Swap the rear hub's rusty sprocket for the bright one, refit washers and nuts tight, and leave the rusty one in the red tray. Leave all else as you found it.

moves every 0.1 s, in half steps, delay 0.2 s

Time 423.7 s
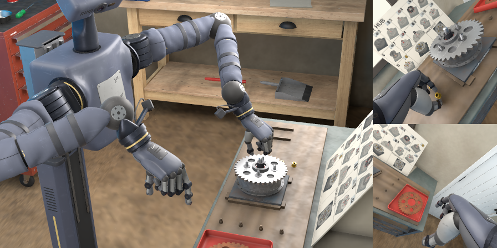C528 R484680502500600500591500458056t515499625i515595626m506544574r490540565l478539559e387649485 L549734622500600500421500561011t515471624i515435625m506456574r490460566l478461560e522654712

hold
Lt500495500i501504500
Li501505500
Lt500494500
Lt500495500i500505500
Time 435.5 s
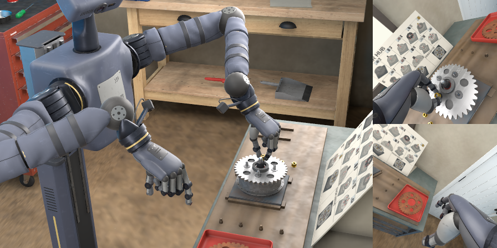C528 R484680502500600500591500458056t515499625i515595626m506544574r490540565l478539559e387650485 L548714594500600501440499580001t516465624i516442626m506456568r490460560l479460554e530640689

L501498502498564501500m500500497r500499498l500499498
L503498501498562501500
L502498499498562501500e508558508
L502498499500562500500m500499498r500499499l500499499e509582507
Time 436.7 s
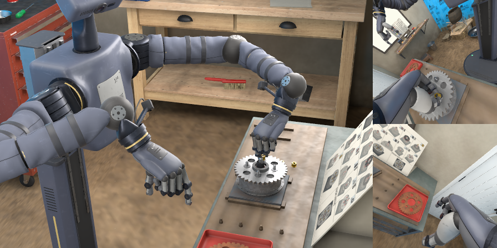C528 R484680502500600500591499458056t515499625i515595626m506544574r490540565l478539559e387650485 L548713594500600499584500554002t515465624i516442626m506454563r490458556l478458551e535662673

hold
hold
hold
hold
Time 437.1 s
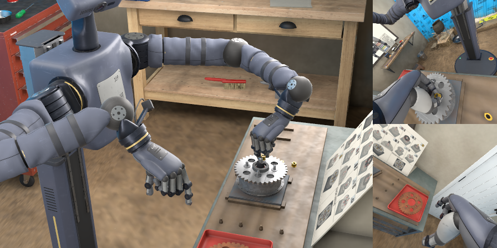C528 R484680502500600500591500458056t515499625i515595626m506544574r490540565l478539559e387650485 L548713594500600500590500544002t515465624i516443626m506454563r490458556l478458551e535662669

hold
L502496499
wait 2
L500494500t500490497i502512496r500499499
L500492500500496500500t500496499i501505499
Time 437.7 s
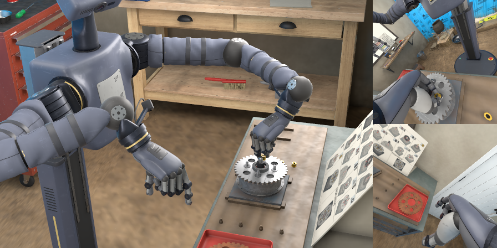C528 R484680502500600500591500458056t515499625i515595626m506544574r490540565l478539559e387650485 L549713594500600500590500544002t515465624i516443626m506454563r490458556l478458551e535662669

L502492499500474500500t500501500i500499500r500501500
L500494500500446500500t500502500i500498500r500501500e498490553
Re498500501 L499498503500418500500t500503500i499497500
L499500503500400500500t500504500i499496500
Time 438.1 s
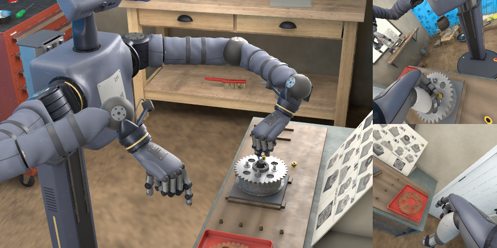C528 R484681502500600500591500458056t515499625i515595626m506544574r490540565l478539559e387650485 L549713593500600501574499567005t515467624i516440626m506454563r490458556l478458551e535661675

L501500502498398501500
L498502501498406501500t500501500e484454559
L497500499499416498500i500498499m500500502r500501502l500501501e485424537
L497500499499428498500e487416514
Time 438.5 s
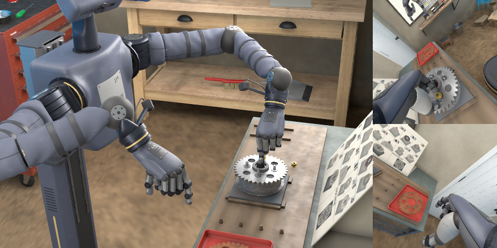C528 R484680502500600500591500458056t515499625i515595626m506544574r490540565l478539559e387650485 L549712594500600501519499598009t515470624i515438626m506455563r490458556l478458551e532654691

L497500499498436501500i500498500l500500501
L498500501499438503500m500500502r500500503l500500502
L499500503501436502500m500502505r500501504l501501505
L500500500500434500500m500501504
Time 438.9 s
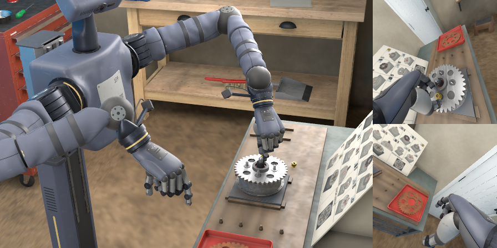C528 R484680502500600500591500458056t515499625i515595626m506544574r490540565l478539559e387649485 L549712594500600500469500595010t515470624i515435626m506455565r490459559l478459553e529640692

L501500497499434498500r500501503l500500503
L501500497499426498500m500501504r500500502l500500502
L500500500500412500500r500500502
L500500500500400500500m500501504r500500502
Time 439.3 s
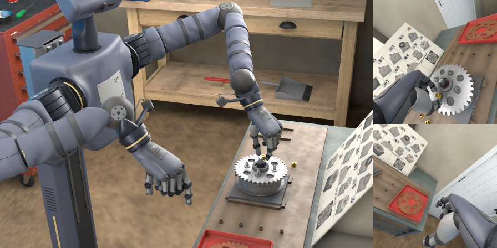C528 R484680502500600500591500458056t515499625i515595626m506544574r490540565l478539559e387649485 L549712594500600500426500567010t515470624i515435626m507456570r490461563l478460557e530638687

L501500497500392500500i500501500r500500502l500500501e511492402
L501500497502394499500m500499502
L500498500502408499500r500499501
L498500501503426501500l501501501e500506433
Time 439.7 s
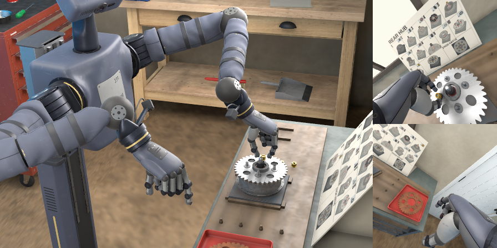C528 R484680502500600500591500458056t515499625i515595626m506544574r490540565l478539559e387650485 L549712593500600499400500497009t515470624i515436626m507457574r490461565l478460559e533638670

L499502503503448501500
L498500501501470502500
L498500501501488502500
hold
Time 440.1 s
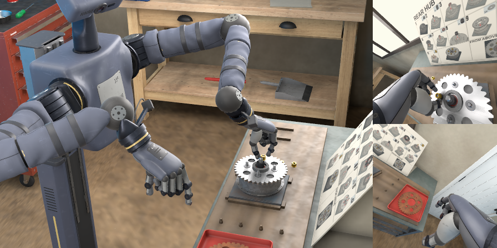C528 R484680502500600500591500458056t515499625i515595626m506544574r490540565l478539559e387649485 L549712594500600500409500458009t515470624i515436626m507456575r490460566l479461560e533639659

hold
L500500500500500500500
hold
Lt500496501i500506500
L500504500
L501506502t500496500i500507500
L501504502500502500500t500494499i500502499
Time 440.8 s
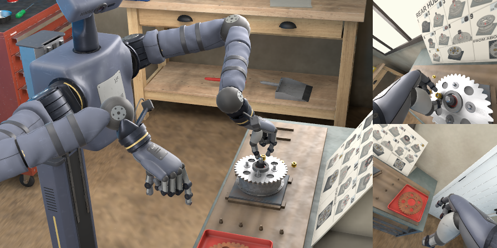C528 R484680502500600500591500458056t515499625i515595626m506544574r490540565l478539559e387650485 L549712594500600500410500457006t515469625i515438626m507456575r490460566l479461560e533640659

L500502500500512500500t500494499
L500500500500532500500i501507498m500500499
L500500500500558500500t501490497i502513496m500500497r500500498l500500498e501488548
L501500502500582500500t502486495i503519494r500500497
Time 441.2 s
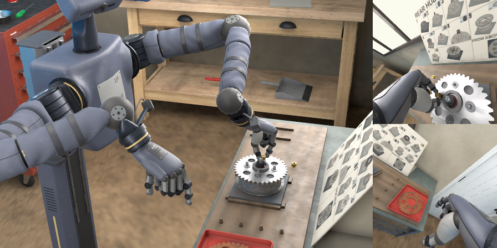C528 R484680502500600500591500458056t515499625i515595626m506544574r490540565l478539559e387650485 L549713593500600500407500463002t515465625i515440626m507456575r490460566l479461560e533640661

L501500502498596501500i503517494m500500497l501500497e496496588
L500500500498600501500t502485495m500500497r500500497
L498500501500600500500m500500497r500500497l501499497e489504587
L498500501500600500500m500500497
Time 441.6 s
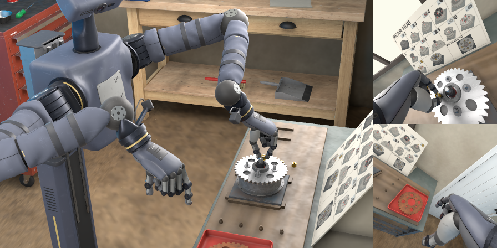C528 R484680502500600500591500458056t515499625i515595626m506544574r490540565l478539559e387649485 L549713594500600500403500524001t515465625i516442626m507456571r490460563l479461557e532639678

L498500501498594501500m500500497r500500497l500500498e485490552
L498500501498578501500m500500497l500500498
L498500501498566501500m500500497r500499497l500500498
L500500500498560501500
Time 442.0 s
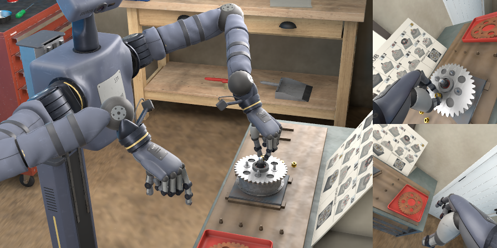C528 R484680502500600500591500458056t515499625i515595626m506544574r490540565l478539559e387649485 L549713594501600501448500585001t515465625i516442626m507456567r490460559l479460554e529637690

L500500500498560501500m500500497l500499498e506552515
L500498500500562500500e510582518
L501500502500564500500m500499498r499499499e510588504
L501500502500574500500e513584484
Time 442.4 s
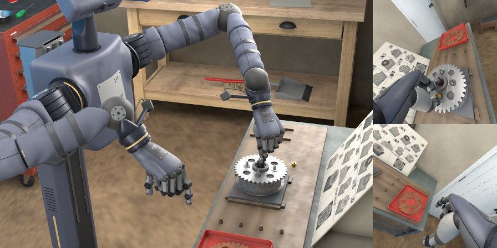C528 R484680502500600500591500458056t515499625i515595626m506544574r490540565l478539559e387649485 L549713593500600500485500599001t515465625i516443626m507456564r490459557l479460552e530647693

L501500502500590500500
L500500500500600500500r500499499l500499499
L500500500500602500500
L500500500500592500500
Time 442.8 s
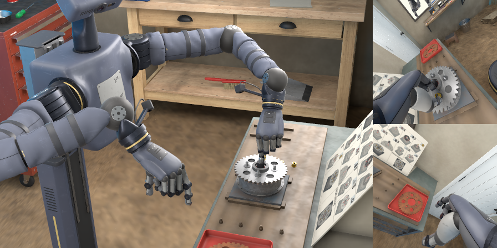C528 R484680502500600500591500458056t515499625i515595626m506544574r490540565l478539559e387649485 L549713594500600500544500590001t515465625i516442626m507455563r490458557l478459551e533661685

L500500500502574499500
L500498500502548499500
L500500500502522499500
hold
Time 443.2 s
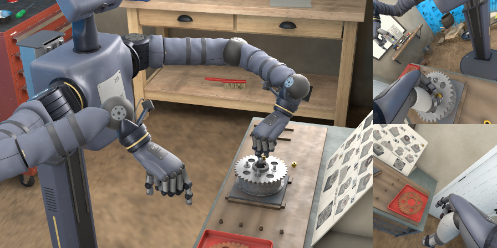C528 R484680502500600500591500458056t515499625i515595626m506544574r490540565l478539559e387649485 L549713594499600500589501546002t515465625i516442626m507455563r490458556l478458551e535663670

hold
hold
hold
hold
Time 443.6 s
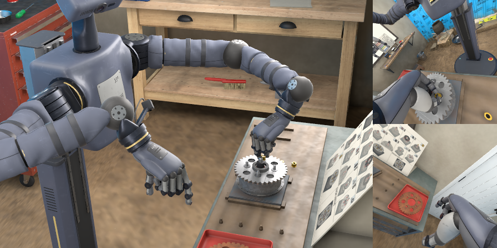C528 R484680502500600500591500458056t515499625i515595626m506544574r490540565l478539559e387649485 L549713594500600500590500543001t515465625i516442626m507455563r490458556l478458551e535663669

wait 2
L500498500t501489496i502511496e499494503
L500496500500496500500t500497499i500503499e499492507
L500496500500472500500t500501500i500499500e499496529
L501496502500444500500t500502500i500498500
L501496502499418498500t500503500i500497500e491494582
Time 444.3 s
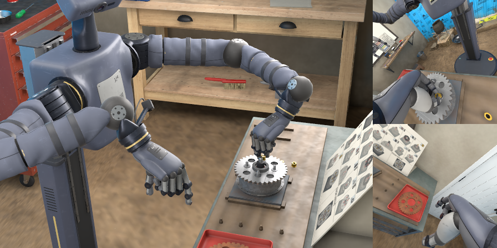C528 R484681502500600500591500458056t515499625i515595626m506544574r490540565l478539559e387649485 L549713593500600501586500551003t515467625i516442626m507455563r490458556l478458551e535662671

L501498502499400498500t500504500i499496500m500500501
L499500503498400501500i499495499m500499504r500502503l500501501e485468582
L498500501498406501500m500501507r500502506l501502505e485444561
L499500498499416498500i499496500m500501504l500502504e486428539
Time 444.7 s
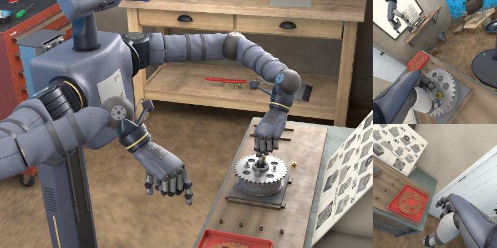C528 R484680502500600500591500458056t515499625i515595626m506544574r490540565l478539559e387649485 L549713594500600501543499590008t515470625i516438626m507455563r490458556l478458551e532659688

L499500498499426498500i499496500m499501506l501501506e489432515
L499500498498432501500m499501504r500500502
L498500501498434501500i499496501r500500502l501501504
L498500501500434500500m500500502r500500502l500500502
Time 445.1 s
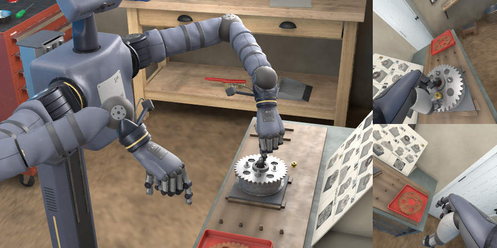C528 R484680502500600500591500458056t515499625i515595626m506544574r490540565l478539559e387649485 L549713594501600501484499599010t515471625i515436625m506456570r490460562l478461556e530645693

L500500500500432500500i500501501m500500502r500500502
L501500497500430500500i500503500r500500502l500500501e507490471
L501500497500420500500r500500502
L502498499500406500500
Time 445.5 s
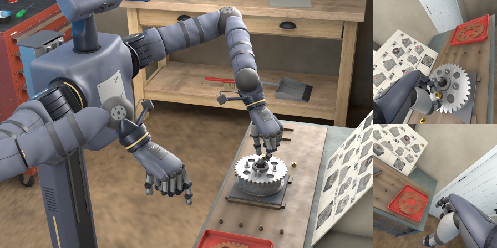C528 R484680502500600500591500458056t515499625i515595626m506544574r490540565l478539559e387649485 L549713594500600500439500579011t515471625i515433626m506457573r490460564l478461559e530642690

L502500499500396500500e513494414
L501500497500392500500
L499500498502398499500i500501500e506498402
L498500501502412499500
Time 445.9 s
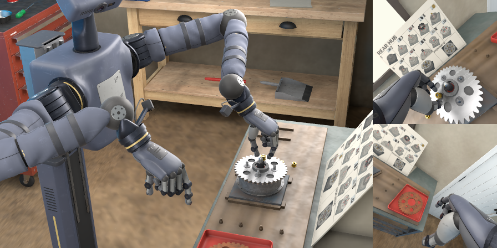C528 R484680502500600500591500458056t515499625i515595626m506544574r490540565l478539559e387649485 L549713594500600499402500520010t515471625i515435626m506457574r490460566l478461560e533641674

L498500501502434499500
L498500501503456501500
L498500501501476502500
L500500500
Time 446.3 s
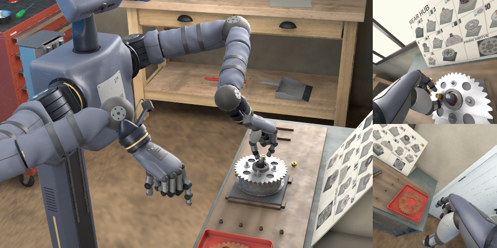C528 R484680502500600500591500458056t515499625i515595626m506544574r490540565l478539559e387649485 L549712593501600500407501463010t515471625i515436626m506457574r490460566l478461560e534643661

L500500500500498500500
hold
Lt500498500i500502500
L500502500t500494500i501506500
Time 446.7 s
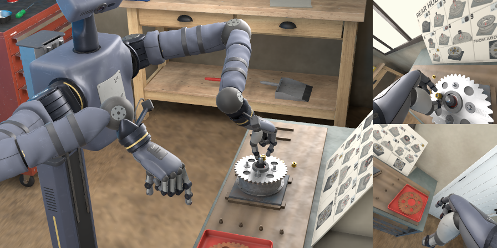C528 R484680502500600500591500458056t515499625i515595626m506544574r490540565l478539559e387649485 L549713594500600500410500456010t515471625i515436626m506457574r490460566l478461560e534643660

L500506500i501506500
L501506502500502500500t500494500i501507500
Lt500494499i500502499
L500500500501516502500t500495498i500505498e499492509
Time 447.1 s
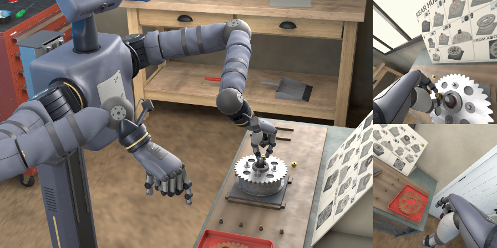C528 R484680502500600500591500458056t515499625i515595626m506544574r490540565l478539559e387649485 L549713594500600500410500457003t515466625i516440626m506457574r490460566l478461560e534643660

L500500500501540502500t501490496i502510496m500500498r500500498l500500498
L501500502500566500500t501486495i503516494m500500497r500500497l501500497
L501500502500588500500m500500497e499492579
L500500500500598500500t501486495m500500497r500500497l501499497
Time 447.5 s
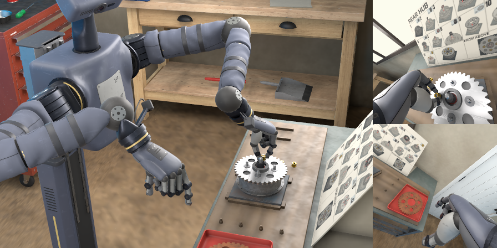C528 R484680502500600500591500458056t515499625i515595626m506544574r490540565l478539559e387649485 L549714594500600501400500492001t515465624i516442625m506456572r490460564l479461558e534642666

L498498501498602501500t501485495i502514495m500500497r500500497e489500592
L498498501498602501500m500500497l501500498
L498500501498600501500m500500497r500500497l500500498e484498570
L501500502498590501500e486486543
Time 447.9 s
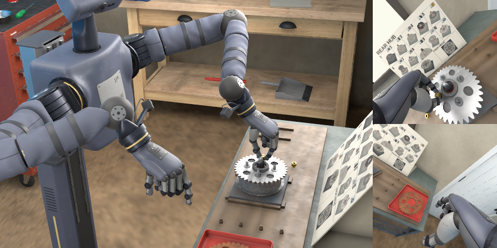C528 R484680502500600500591500458056t515499625i515595626m506544574r490540565l478539559e387650485 L549714594500600501423499563000t515464624i516442625m506456569r490460561l479460555e532642685

L501498502498574501500m500500497r500499497l500500498
L501498502498564501500
L502498499498562501500m500500497r500499498l500499498
L502498499498562501500e505552513
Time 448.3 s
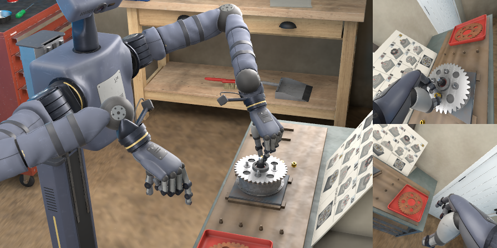C528 R484680502500600500591500458056t515499625i515595626m506544574r490540565l478539559e387649485 L549714594500600501468499595000t515464624i516442625m506456566r490459558l479460553e530640692

L502498499498562501500e508576509
L500500500500566500500m500499498r499499499l500499499e509582496
L500500500500578500500
L498500501501592502500t499487496i502513496r500499499
